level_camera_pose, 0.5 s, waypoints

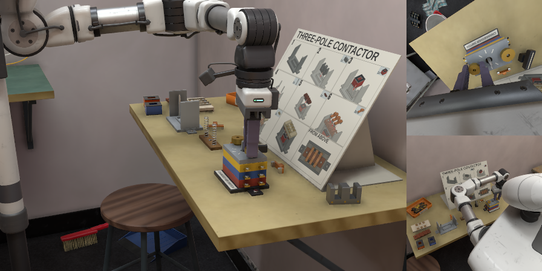R 89 340 924, -1 100 -1, -8 1 100, 24. Base. Camera 424, 0 32 95, 100 0 0
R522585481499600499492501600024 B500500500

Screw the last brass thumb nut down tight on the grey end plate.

R523585482500600499575500566039
